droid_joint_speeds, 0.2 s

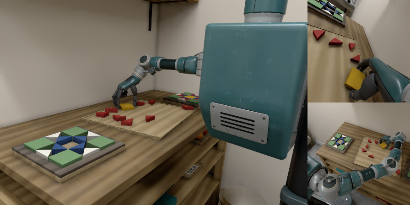R joints 79 36 -79 44 115 -70 -68, 692 -223 31, 1 2 -100, 38 93 2, 69, tips 15 5 125, 24 89 126, 6 89 126, -10 40 66, -22 39 59. Torso joints 636. Base. Camera -108 495 330, 64 -73 -26, -74 -67 5

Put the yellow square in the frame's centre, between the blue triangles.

[0.00, 0.00, 0.00, 0.00, 0.00, 0.00, 0.00, 0.30, 0.000, 0.012, 0.000, 0.000, -0.013, 0.000, 0.000, -0.016, 0.000, 0.000, 0.000, 0.000, 0.000, 0.000, 0.000, 0.000, 0.000, 0.000, 0.00]
